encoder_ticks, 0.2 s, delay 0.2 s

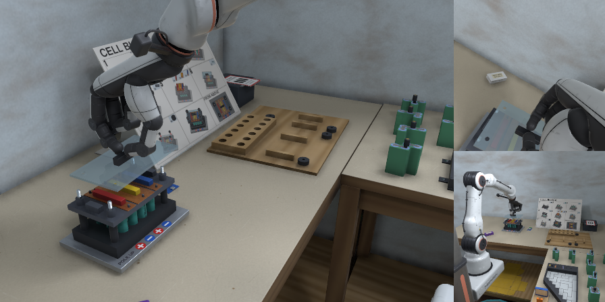R joints -1 8 105 3 35 -18, 674 65 149, 0 10 -99, 100 6 0, 0, tips 24 52 155, 26 80 157, 9 64 89, -15 61 79, -31 59 72. Torso joints 395. Base. Camera 173 497 469, 51 -74 -44, -83 -56 0
2036,2141,3240,2082,2451,1847,0,24,52,155,26,80,157,9,64,89,-15,61,79,-31,59,72,395,0,0,2048

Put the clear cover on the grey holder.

2025,2157,3257,2102,2411,1862,0,25,60,151,27,73,153,9,64,89,-15,62,79,-31,59,72,396,0,0,2048
